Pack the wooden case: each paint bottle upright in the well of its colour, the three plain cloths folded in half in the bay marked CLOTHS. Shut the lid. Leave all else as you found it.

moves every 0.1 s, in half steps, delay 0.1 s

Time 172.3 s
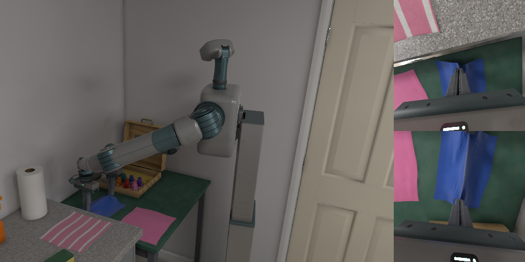C519 R390753674498600496411500545002e470686709 L368753630498600497411500545002e417650572

R515402481491522508500 L483402499491522508500
R519406473491532511500 L476406500489530512500
R520416466489538512500 L470416503489538515500
R521428460489542515500 L466426504491542516500
R521440457492544515500 L464438505492544515500
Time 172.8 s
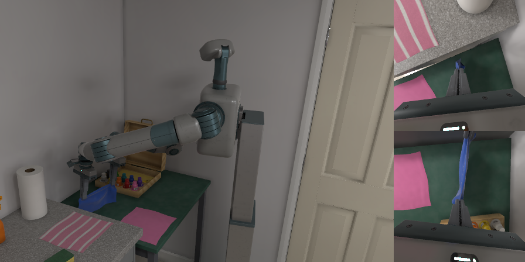C519 R393735669490599491421497561002e474688711 L363735630490599491420497561002e412638568

R517448456493544517500 L463448506493544517500
R515454454496544517500 L464454508495544518500
R513456451496544517500 L467456511495544518500
R511456450498546518500 L468456512498544518500
R510456448498544518500 L471456515498544518500
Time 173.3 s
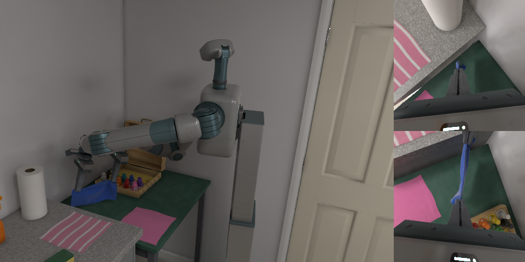C519 R395725660476597492443492582002e480694705 L356725632476597492443492582002e410630567

R509460449499542517500 L474458515500542518500
R507462454501538516500 L478462514501540516500
R505468461501534513500 L482468513502534514500
R502472466502528511500 L487472512501528513500
R501478475502522509500 L490478509501522510500
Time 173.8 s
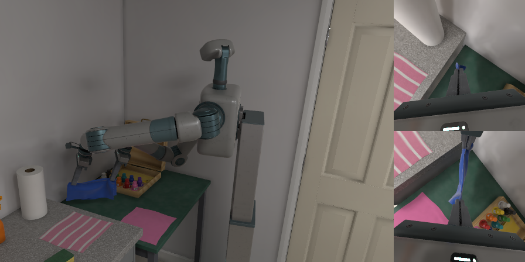C519 R396718651464593500468488594002e482697693 L351718635465594500468487594002e409625563

R501484480501516507500 L494484508501516507500
hold
R503494495
L501496501
hold
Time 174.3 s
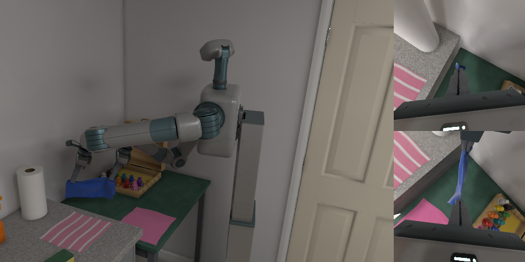C519 R396716648461592504477486596002e482697688 L349716636461592504477486596002e409624560

hold
hold
hold
L501498499
hold
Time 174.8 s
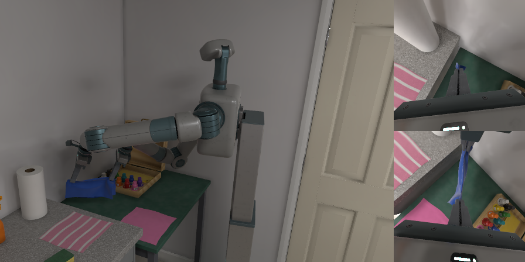C519 R396716648461592504477486596002e482697688 L349716636461592504477486596002e409623560

hold
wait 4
B500500496
B501499486
L501498501 B502498473
B503498460
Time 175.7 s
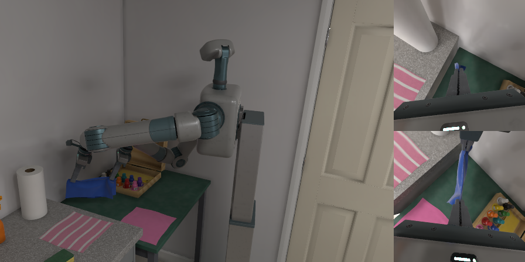C519 R397716650461592505479486597002e483697689 L350716639461592505478485597002e408624562

B503497448
B503496439
B504495432
B504495427
B504495424
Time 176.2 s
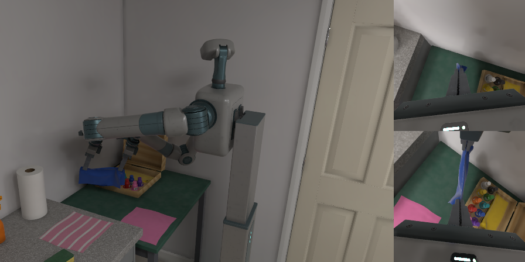C519 R403716681462592512498486599002e496697701 L355716679463592512498486599002e397624593

B504496425
B504496428
B504496434
B504496443
B503497453
